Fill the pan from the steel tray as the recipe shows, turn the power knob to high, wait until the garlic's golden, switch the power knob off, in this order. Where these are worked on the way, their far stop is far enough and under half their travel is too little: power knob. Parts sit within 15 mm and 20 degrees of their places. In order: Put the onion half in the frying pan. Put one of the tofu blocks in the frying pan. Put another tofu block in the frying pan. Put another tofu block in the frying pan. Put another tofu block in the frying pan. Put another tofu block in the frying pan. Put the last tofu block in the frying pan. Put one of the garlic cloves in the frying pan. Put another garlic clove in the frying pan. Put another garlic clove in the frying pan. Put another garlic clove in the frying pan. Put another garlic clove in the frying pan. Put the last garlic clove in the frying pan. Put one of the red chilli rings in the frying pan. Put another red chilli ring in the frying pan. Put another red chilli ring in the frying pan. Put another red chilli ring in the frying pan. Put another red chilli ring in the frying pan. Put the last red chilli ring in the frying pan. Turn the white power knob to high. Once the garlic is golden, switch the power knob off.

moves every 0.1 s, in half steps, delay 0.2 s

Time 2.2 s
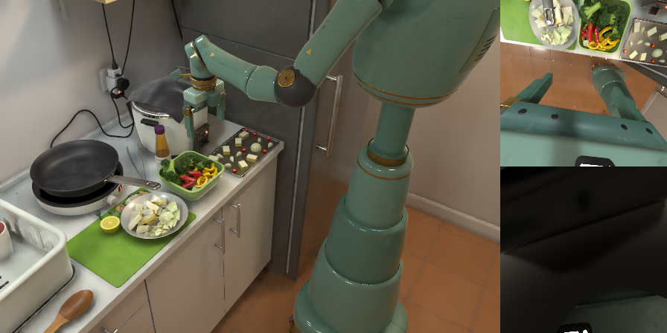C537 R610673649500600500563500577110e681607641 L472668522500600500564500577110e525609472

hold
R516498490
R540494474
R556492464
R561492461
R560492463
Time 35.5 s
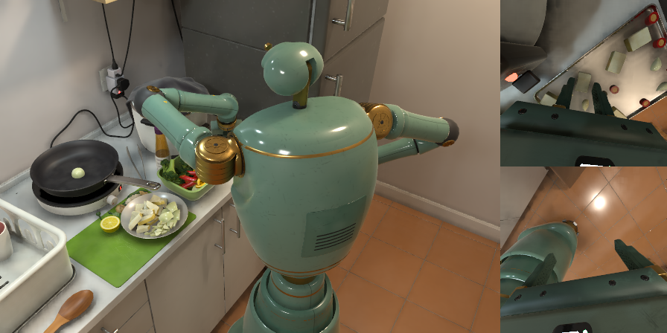C537 R599787568500600500592500540110e661696560 L484742600498597524599500510034e430663547

hold
hold
L500500498500500500497
L500500500500500500496
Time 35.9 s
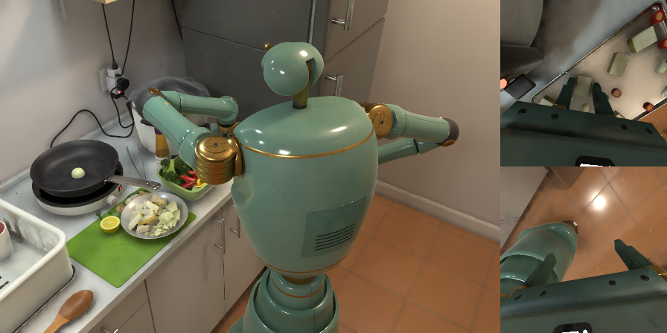C537 R599787568500600500592500540110e661696560 L484745600498597524599500510034e430664548

hold
L500498500500500500497
hold
L500498498500500500497
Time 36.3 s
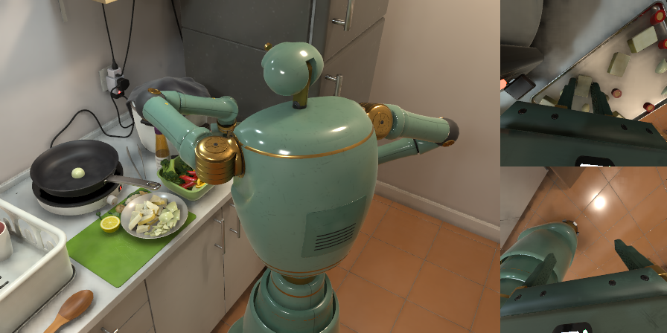C537 R599787568500600500592500540110e661696560 L483745600498597524599500510030e430665548

hold
L500500500500500500497
hold
hold
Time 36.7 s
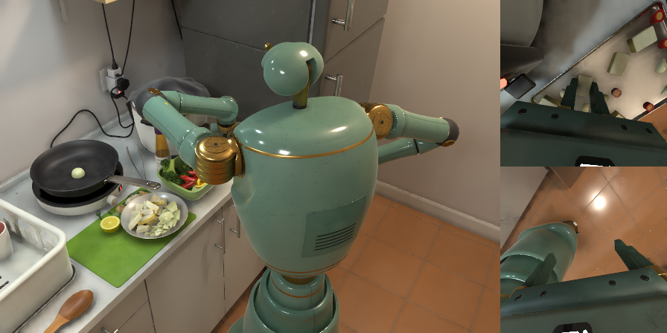C537 R599787568500600500592500540110e661696560 L484744600498597524599500510024e430664548

hold
hold
L501480494
L500458488
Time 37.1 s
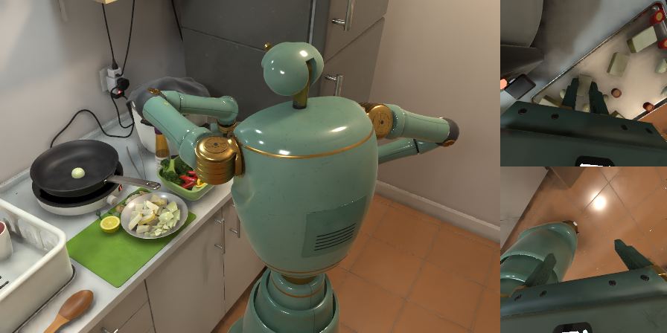C537 R599787567500600500592500540110e661696560 L484744600498597524599500510021e430664548

L495438481
L485426478
L472414473
L460410468
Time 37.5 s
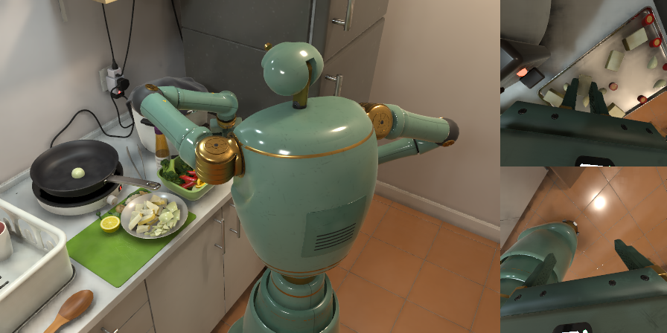C537 R599787568500600500592500540110e661696560 L483737598498597524599500510021e428659545

L449410466500502500500
L443414465
L435422464
L426426465
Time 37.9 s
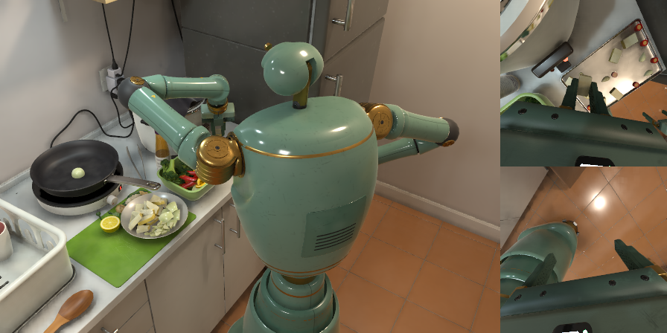C537 R599787568500600500592500540110e661696560 L475718592498597525600499509021e421648534

L421434464
L415444463498502502500
L408452464
L404460465
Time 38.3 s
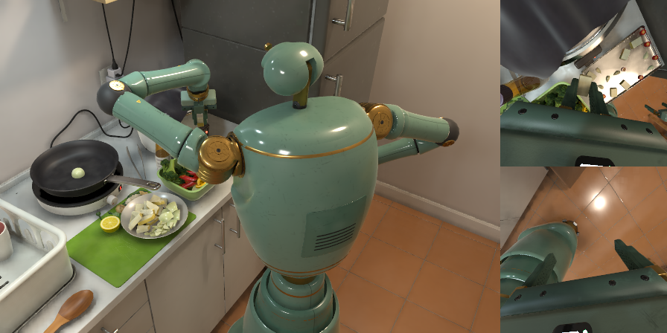C537 R599787567500600500592500540110e661696560 L460703584499597525600499509021e413643517

L400472467
L396482468
L393490470
L393498472500502500500
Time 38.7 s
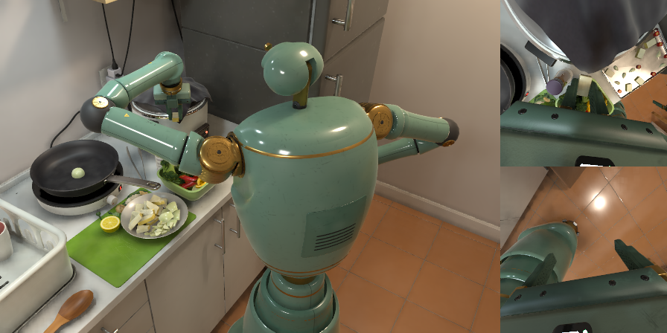C537 R599787567500600500592500540110e661696560 L440694577498597524600500508021e406646500

L395508472
L395518474
L394526476
L394530476
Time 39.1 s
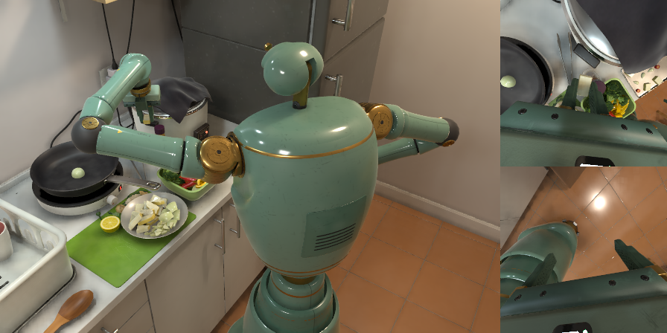C537 R599787567500600500592500540110e661696560 L417694572499597524600499507021e403654488

L398534479500500502500e499518482
L400540481e500510490
L401546483e496514497
L403552483500500502500
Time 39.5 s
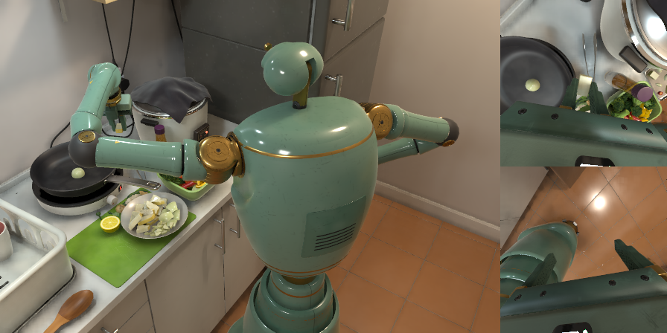C537 R598787567500600500592500540110e661696560 L395700567500597524600499507021e403659483

L409554484
L417554487
L430550492
L446546494500502502500
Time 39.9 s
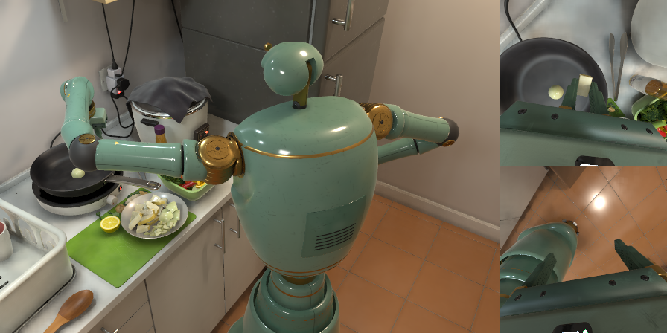C537 R598787567500600500592500540110e661696560 L375710564500597524600499506021e402662484

L464536499
L480526501502500502500
L490514500
hold
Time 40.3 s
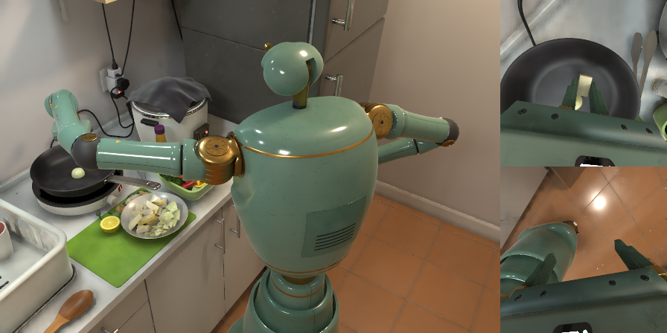C537 R598787567500600500592500540110e661696560 L363720563500597523600499505021e402665489

L500500500
hold
hold
L501512496
L501526492
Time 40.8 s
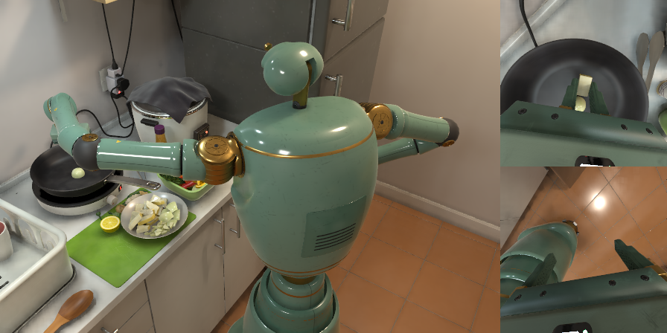C537 R598787567500600500592500540110e661696559 L362722563499597524600500505021e402666489

L501530496
L500528502
L501520504
L502512502
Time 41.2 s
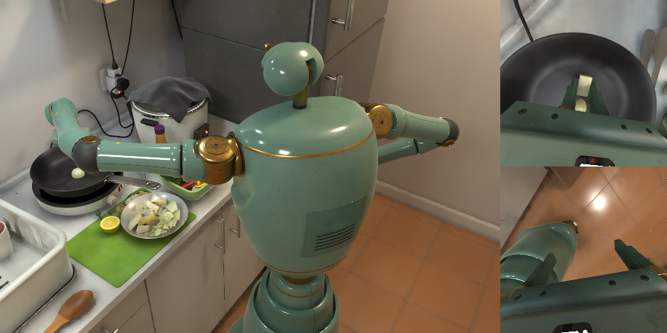C537 R598787567500600500592500540110e661696559 L362727563499597524600500505021e402667489

hold
L500500500500500500507
hold
hold
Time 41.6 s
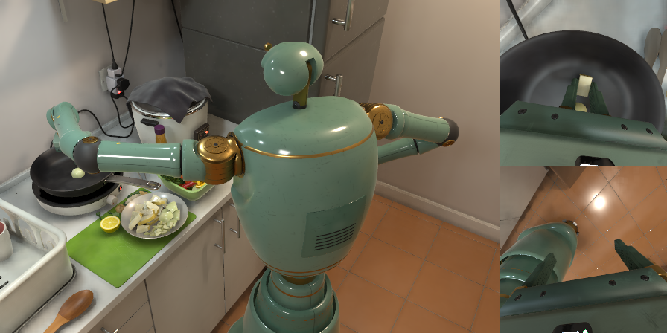C537 R598787567500600500592500540110e661696559 L362730563499597524600500505021e402668489

hold
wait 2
L501476494
L506450487
L523434479498504500500
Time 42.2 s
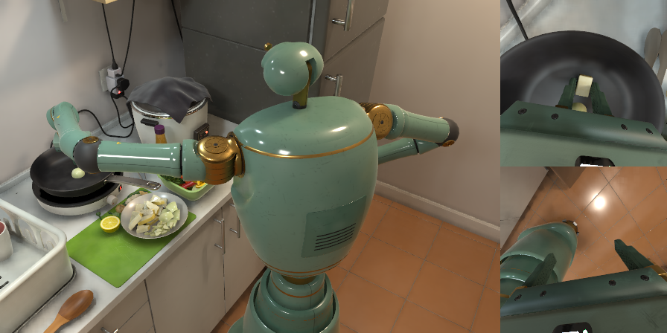C537 R598787567500600500592500540110e661696559 L362730563499597524600500505028e402668490

L544432474498508500500
L569436472496512499500
L587442473494514499505
L599446476494514499500
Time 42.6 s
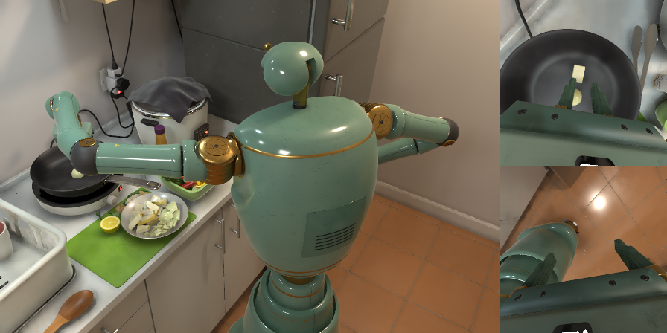C537 R598787567500600500592500540110e661696559 L367718560499597524600500503028e402665483

L604452481494514499500
L607460488494514497500
Re500500500 L608464492496514497500e503486492
L609468498494514499500
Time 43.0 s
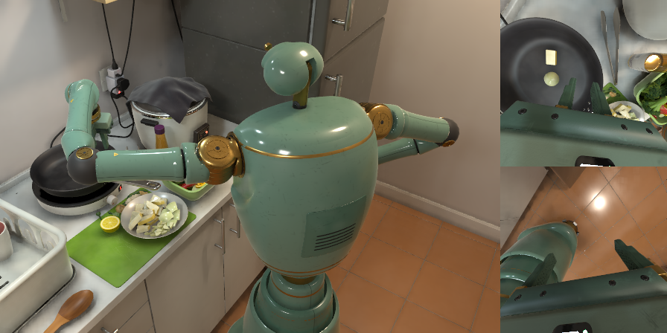C537 R599787567500600500592500540110e661696559 L387706554500598520600501493028e403665474

L613470503494514499500
L614478509494514497500
L611482515496514497500
L612486521496514499500
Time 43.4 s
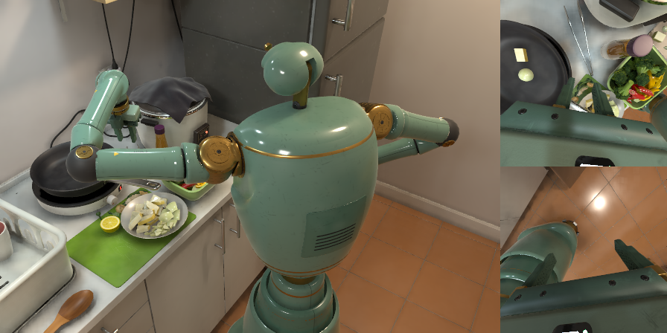C537 R599787567500600500592500540110e661696559 L410699553502599517599501483033e403662474

L611490527494514499500
L610498535494514499500
L609504541496514499500e513456591
L604508546496514499500e522454598
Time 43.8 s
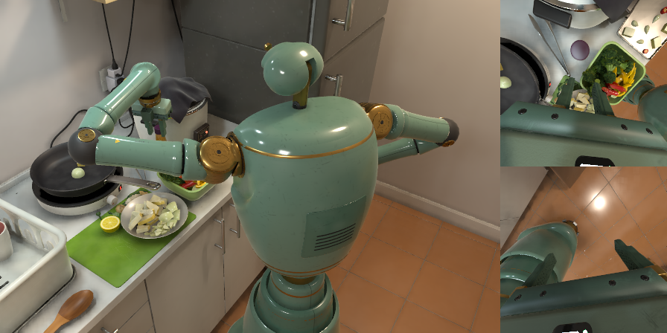C537 R599787567500600500592500540110e661696559 L433696557503599514596501473033e403655484

L599512551496514499500
L596518559496514499500
L594524563498514500500
L587530568498514500500
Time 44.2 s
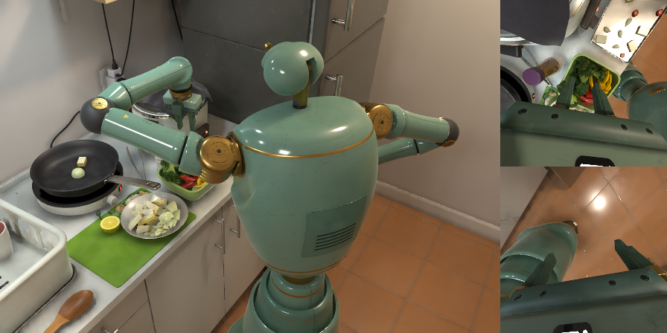C537 R599787567500600500592500540110e661696559 L455698567503599510593501464033e408646505

L582534571498514500500
L575538576498514500500
L571540579498514500500
L566546583498514500500
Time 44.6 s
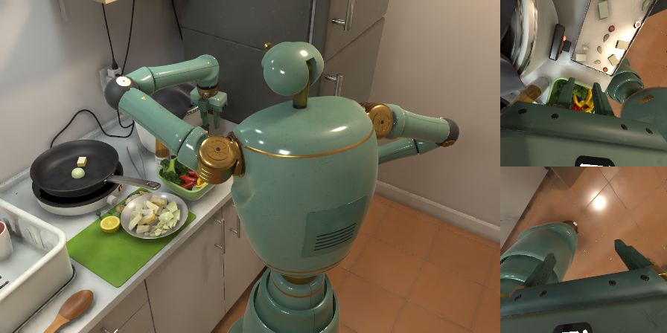C537 R599787567500600500592500540110e661696559 L474704581503600506589500455033e419644529

L560548584498514502500
L554552585498514502500
L548554586500514502500
L542558585500514502500
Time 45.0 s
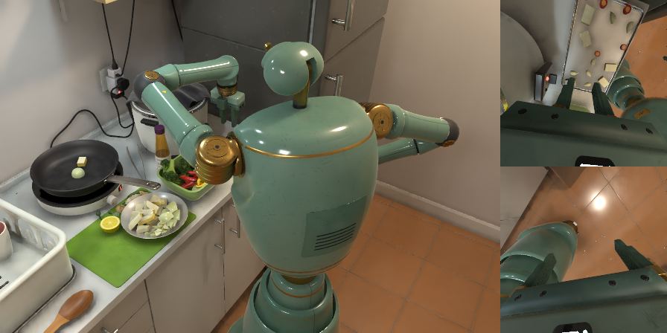C537 R599787568500600500592500540110e661696559 L488713598502600503584500446033e434650547

L534558582500512500500
L526554571500510500500
L518548557502510502500
L512538540502508502500
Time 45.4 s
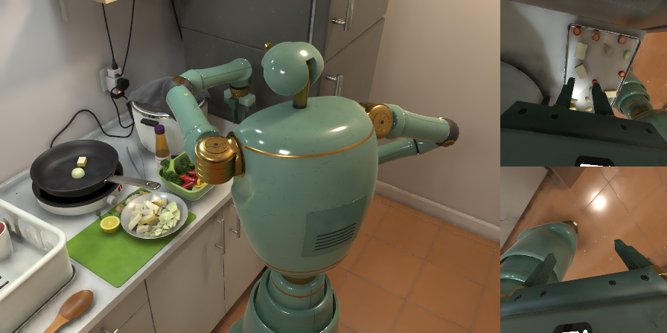C537 R599787568500600500592500540110e661696559 L497725616501600500578499438033e451662560

L508528526
L504516513502502500500
hold
L500500500
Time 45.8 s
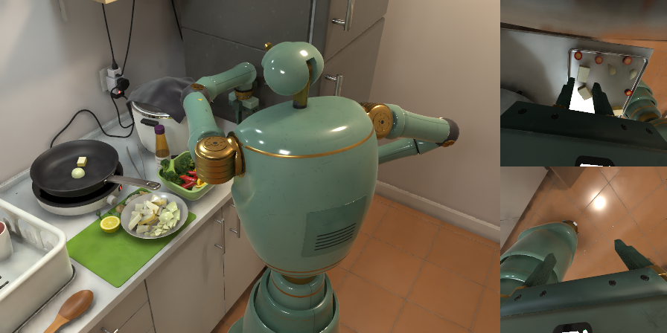C537 R599787568500600500592500540110e661696559 L500733625500600499575499434033e462669564

hold
hold
L500518500500498500500
L500536500
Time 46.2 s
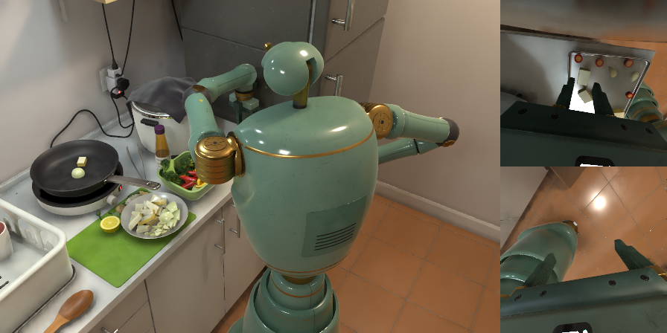C537 R599787568500600500592500540110e661696559 L500734625500600500574500433033e462670564

L500544498500498500500
L500540498
L500530498
L500518500
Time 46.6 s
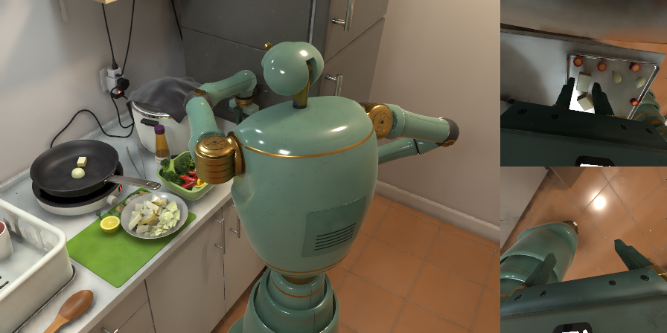C537 R599787568500600500592500540110e661696559 L500741625500600500575500434033e463674564

L500508500
hold
hold
L500498498500500500497
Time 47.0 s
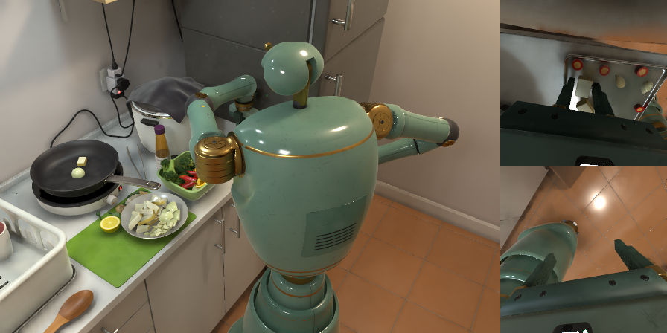C537 R599787568500600500592500540110e661696559 L500745626500600500575500434033e464677564

L500500498500500500496
hold
L500498500500500500497
L500498500
L500498500500500500497
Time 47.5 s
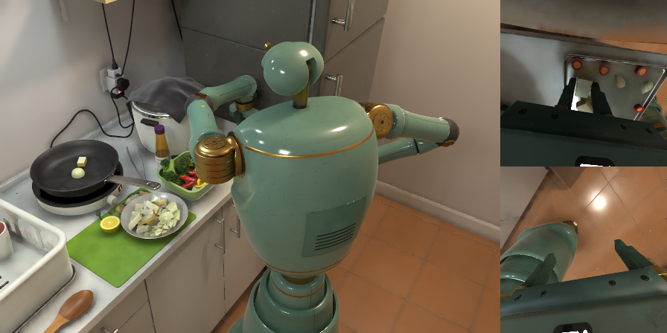C537 R599787568500600500592500540110e661696559 L500745625500600500575500434029e464677564

hold
hold
L500500498500500500497
hold
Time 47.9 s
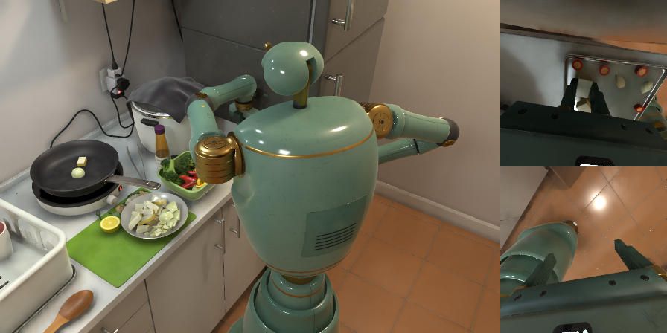C537 R599787568500600500592500540110e661696559 L500745626500600500575500434024e464677564

hold
hold
L500478500
L499456496
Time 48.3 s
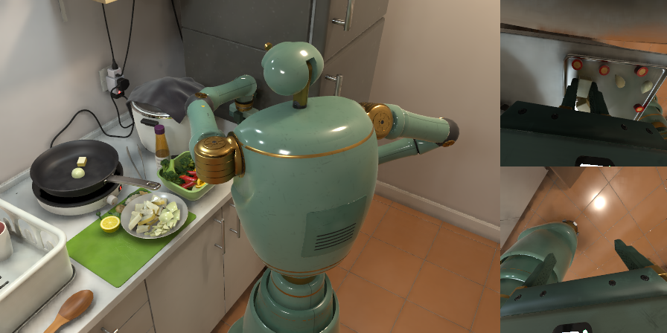C537 R599787568500600500592500540110e661696559 L500745625500600500575500434021e464677564

L492436485500502500500
L484426469e453444487
L475420454500504500500e439434479
L465420440500506500500
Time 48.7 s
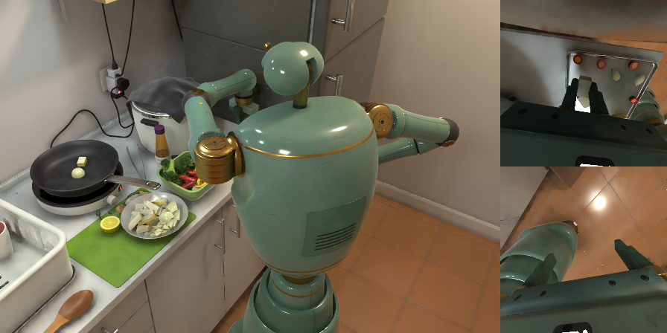C537 R599787568500600500592500540110e661696559 L499737624500600500575500434021e461672563

L458422433
L452426430498504500500
L444432429498506500500
L440436428498506500500
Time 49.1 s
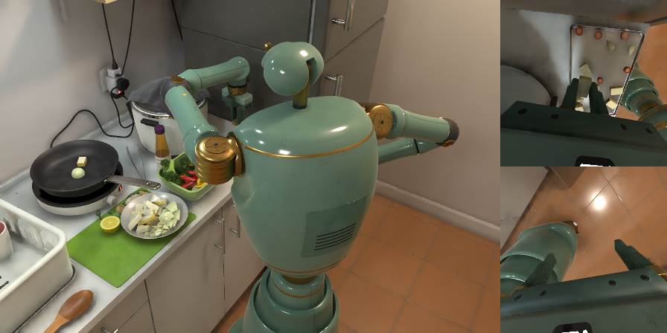C537 R599787568500600500592500540110e661696559 L492720613500600501573501432021e445658557

L434440427496506499500
L430446429
L426452430498504500500
L421456431498506500500
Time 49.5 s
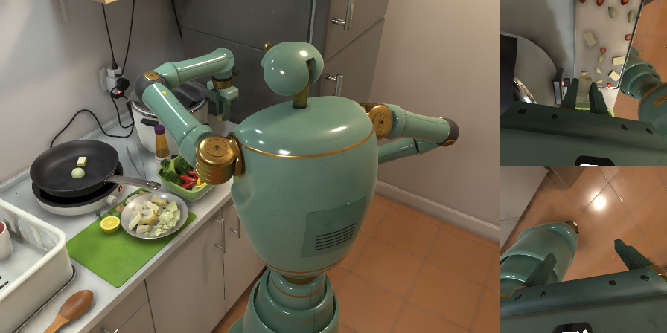C537 R599787567500600500592500540110e661696559 L479707598500600501570500429021e430649544

L417462433498506500500
L413468436498506502500
L408476438498506502500
L406482441
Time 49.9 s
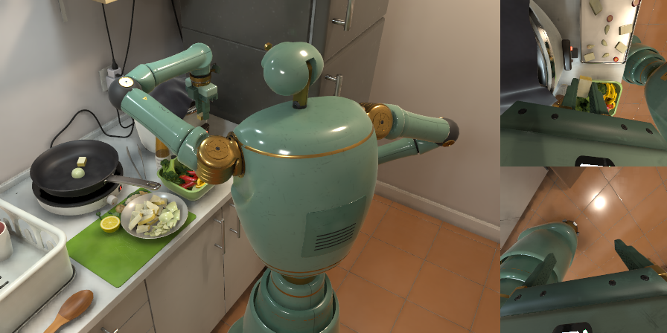C537 R598787567500600500592500540110e661696559 L463697584501600501568500426021e417646527

L403488445498504500500
L401496449498506500500
L398504452498506502500
L395510456498504502500
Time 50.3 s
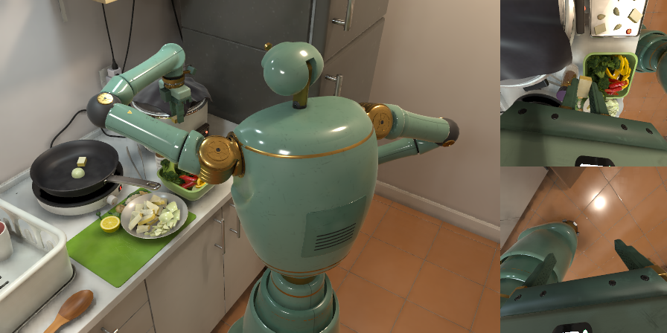C537 R598787567500600500592500540110e661696559 L442693572501600501565500424021e408648508

L395518460498504502500
L394524464500506502500
L396532468500506502500
L397540472500504502500
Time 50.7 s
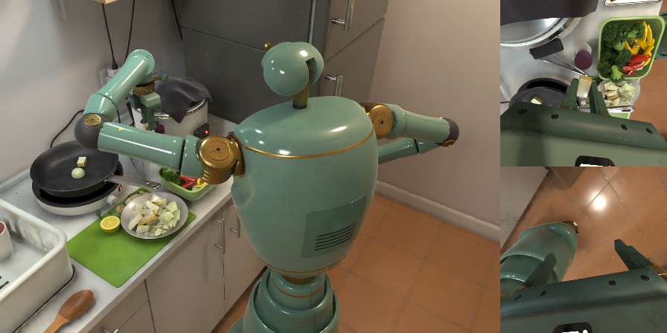C537 R599787567500600500592500540110e661696559 L421695563501600500562500421021e403655494

L398546479500504500500
L401552483500506500500
L406558490500506502500
L414562493
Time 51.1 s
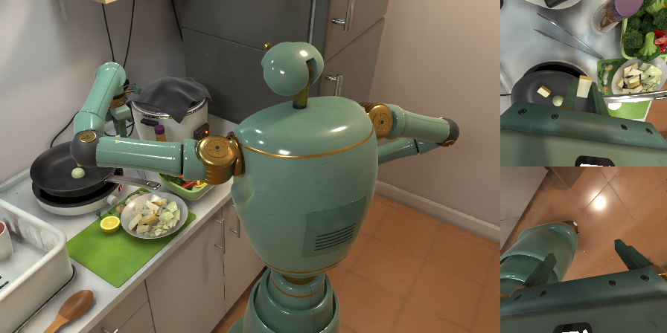C537 R599787567500600500592500540110e661696559 L399703557501600500559499419021e402662486

L430558497500504502500
L445552500
L464542501502502502500
L478532501
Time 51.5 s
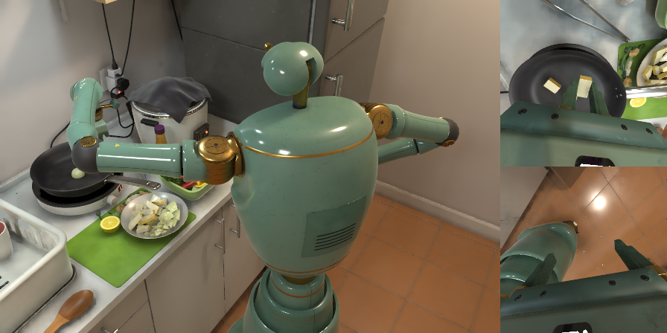C537 R598787567500600500592500540110e661696559 L381716556501600499556499417021e402666487

L490516500
hold
hold
hold
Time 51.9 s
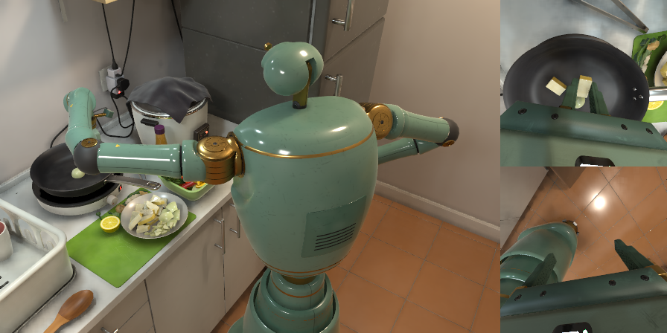C537 R598787567500600500592500540110e661696559 L376723557501600500555499416021e402669489

hold
L500512498
L501524496
L500530498
L500530498
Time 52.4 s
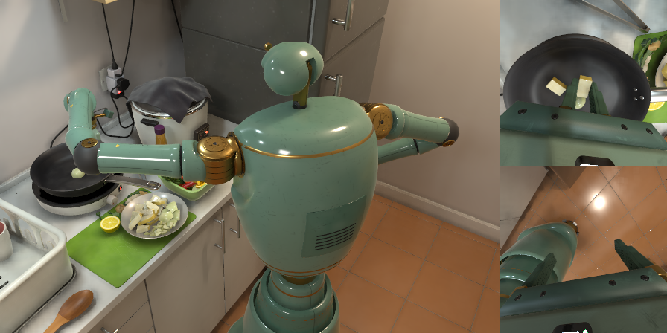C537 R599787567500600500592500540110e661696559 L376724557500600500555500416021e402669489

L500522500
L500512500
hold
L500500498500502500507
